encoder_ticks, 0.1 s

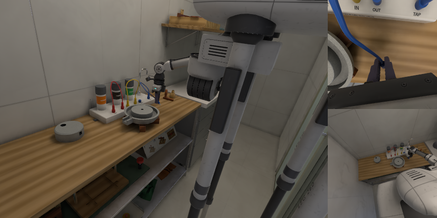R joints 88 104 -106 112 96 -70 5, 621 -261 884, 2 -1 -100, 29 -96 1, 12. Torso joints 667. Base. Camera 29 607 1325, 47 -77 -43, -82 -56 10
3048,3227,844,3326,3143,1255,2104,12,667,0,0,2048

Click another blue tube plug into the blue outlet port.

3091,3178,894,3338,3089,1387,2110,0,668,0,0,2048
